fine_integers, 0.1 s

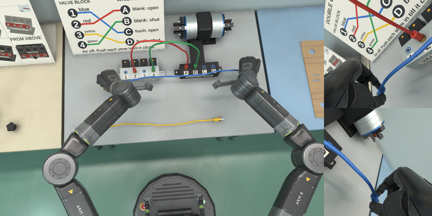R 668 -324 944, 2 -44 -90, 99 -12 8, 2, tips 16 36 124, 16 61 125, 7 45 63, -10 41 57, -22 41 51. L 648 255 946, -8 44 -90, -96 -26 -5, 2, tips 15 -36 124, 16 -60 125, 7 -45 64, -10 -42 56, -22 -41 51. Base. Camera 322 61 1949, 22 -2 -98, -7 -100 0
66830,-32361,94385,20756,18122,-4002,152,1640,3613,12431,1577,6059,12534,681,4470,6303,-1008,4141,5669,-2169,4139,5109,64779,25475,94591,-22255,16804,4787,161,1472,-3588,12411,1550,-6043,12530,658,-4455,6367,-962,-4156,5631,-2169,-4070,5116,0,0,0

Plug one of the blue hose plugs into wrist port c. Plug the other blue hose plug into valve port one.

67331,-31468,96716,22210,18356,-2287,0,1849,5025,11965,1776,4689,12056,678,4512,6290,-1045,4271,5599,-2114,4086,5152,65751,26193,97058,-23474,17141,3010,0,1608,-4928,11950,1720,-4731,12030,654,-4461,6348,-1017,-4264,5575,-2169,-4168,5130,0,-13,-3
